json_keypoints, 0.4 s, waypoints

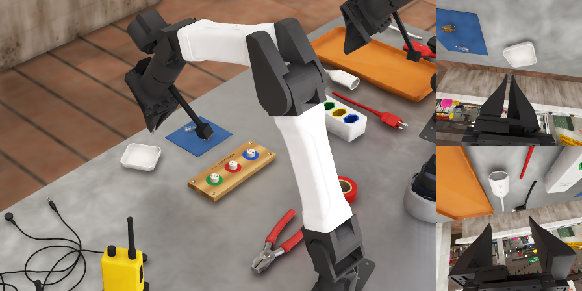R 301 -299 967, 68 2 -73, 1 100 4, 75. L 521 178 931, 49 -14 -86, 28 96 0, 9. Camera -185 1112 1777, 41 -68 -61, -85 -53 3
{"right": {"points": [218.7, -300.9, 1054.1, 300.1, -346.1, 964.7, 301.3, -251.2, 968.3]}, "left": {"points": [462.2, 195.0, 1034.4, 525.2, 192.0, 931.4, 517.2, 164.2, 931.3]}}

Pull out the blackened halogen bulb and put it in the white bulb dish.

{"left": {"points": [485.5, 203.0, 1005.7, 551.5, 199.9, 904.7, 545.6, 175.2, 904.8]}}
